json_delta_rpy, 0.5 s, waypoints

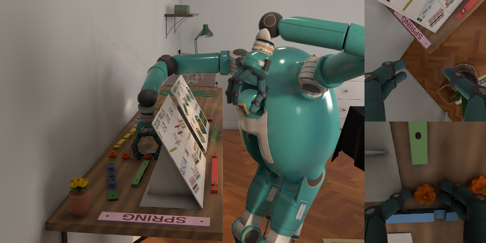R 505 -163 16, 0 -1 -100, 87 -50 1, 49, tips 0 -33 145, 12 32 146, -12 32 146. L 400 340 329, 41 10 -90, -90 -14 -42, 64, tips 0 41 146, 12 -40 147, -12 -40 147. Base. Camera 1025 1275 582, -41 -87 -27, -91 42 1

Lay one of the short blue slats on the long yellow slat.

{"right": {"position": {"x": -0.2, "y": 0.1, "z": 3.1}, "rotation": {"roll": -0.1, "pitch": 0.0, "yaw": 0.0}, "grip": 0.19, "thumb": {"thumb_x": 0.0, "thumb_y": 17.0, "thumb_z": -2.4}, "index": {"index_x": 0.0, "index_y": -14.2, "index_z": -1.4}, "middle": {"middle_x": 0.0, "middle_y": -14.2, "middle_z": -1.4}}, "left": {"position": {"x": 0.3, "y": -0.1, "z": 0.0}, "thumb": {"thumb_x": 0.0, "thumb_y": 0.2, "thumb_z": 0.2}, "index": {"index_x": 0.0, "index_y": 0.0, "index_z": -0.7}, "middle": {"middle_x": 0.0, "middle_y": 0.0, "middle_z": -0.7}}, "base": {"forward": 0.1, "left": 0.1, "turn_left": 0.0}}
